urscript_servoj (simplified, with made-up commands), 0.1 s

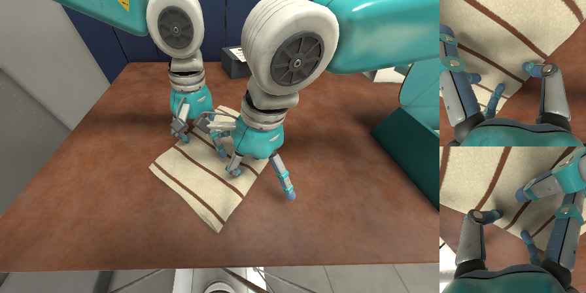R joints 61 26 -84 108 61 -82 144, 313 -59 22, 0 0 -100, 66 -75 0, 45, tips 0 -29 123, 96 0 109, 0 29 123, -96 0 108. L joints 77 24 -96 90 -102 66 -145, 400 57 22, -1 1 -100, -66 75 1, 45, tips 0 29 123, 96 0 108, 0 -29 123, -95 0 110. Torso joints 501. Base. Head 0 52. Camera 152 0 287, 61 0 -79, 0 -100 0
right: servoj([1.0691, 0.4578, -1.4728, 1.8852, 1.0608, -1.4352, 2.5196])
right: rq_move(163)
right: set_thumb([0.000, -0.029, 0.123])
right: set_index([0.096, 0.000, 0.109])
right: set_middle([0.000, 0.029, 0.123])
right: set_ring([-0.096, 0.000, 0.108])
left: servoj([1.3359, 0.4271, -1.6709, 1.5702, -1.7790, 1.1502, -2.5309])
left: rq_move(163)
left: set_thumb([0.000, 0.029, 0.123])
left: set_index([0.096, 0.000, 0.108])
left: set_middle([0.000, -0.029, 0.123])
left: set_ring([-0.095, 0.000, 0.110])
set_torso([0.501])
set_base([0.000, 0.000, 0.0000])
set_head([0.0010, 0.9080])

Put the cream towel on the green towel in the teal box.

right: servoj([1.0652, 0.4560, -1.4754, 1.8807, 1.0563, -1.4322, 2.5180])
right: set_middle([0.000, 0.030, 0.123])
left: servoj([1.3320, 0.4242, -1.6732, 1.5654, -1.7820, 1.1471, -2.5316])
left: set_thumb([0.000, 0.030, 0.123])
left: set_index([0.096, 0.000, 0.109])
left: set_middle([0.000, -0.029, 0.124])
left: set_ring([-0.097, 0.000, 0.108])
set_base([0.000, 0.000, 0.0002])
set_head([0.0010, 0.9063])
